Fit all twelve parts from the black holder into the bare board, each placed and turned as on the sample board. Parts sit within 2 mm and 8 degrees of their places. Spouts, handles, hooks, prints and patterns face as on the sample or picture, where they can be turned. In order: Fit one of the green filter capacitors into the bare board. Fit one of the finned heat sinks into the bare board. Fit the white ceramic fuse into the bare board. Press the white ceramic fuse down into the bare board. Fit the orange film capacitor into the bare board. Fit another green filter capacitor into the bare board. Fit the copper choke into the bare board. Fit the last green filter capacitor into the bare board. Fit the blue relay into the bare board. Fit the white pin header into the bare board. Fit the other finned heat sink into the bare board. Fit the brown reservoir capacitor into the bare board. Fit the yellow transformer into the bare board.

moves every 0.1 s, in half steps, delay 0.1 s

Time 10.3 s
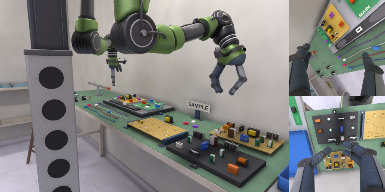C512 R570530412490599495438498578027t500479644i512522645m488522645e492488385 L454534566509584554486555417126t500575645i512426647m488426647e436487466

Rt500495502i500503501m500503501
hold
Ri500502501m500502501
hold
R498500497t500502500i500497500m500497500
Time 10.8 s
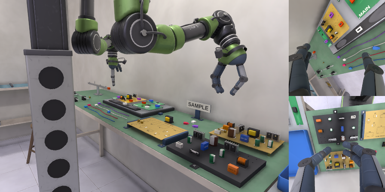C512 R571529411491599494438499578029t500476645i512523647m488523647e492488385 L454534566509584554486555417126t500575645i512426647m488426647e436487466

R496512491500502500500t500506499i500496499m500496499
R492528481500504497500t500503500i500497500m500497500
R485552466502510496500t500506498i500495499m500495499
R482574451504514495500t500499500i500501500m500501500
R480596445504518492500t500498501i500501501m500501501
R480610445504520492500
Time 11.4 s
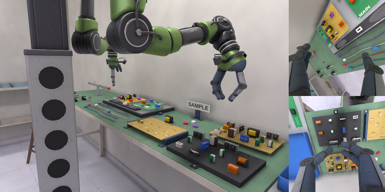C512 R569536407492600495441499581019t500482644i512518646m488518646e488488382 L454534566509584554486555417126t500575645i512426647m488426647e436487466

R483622456503522490500
R487624465503522490500
R489620478503522490500
R492608486504518492500
R494584492503514493500
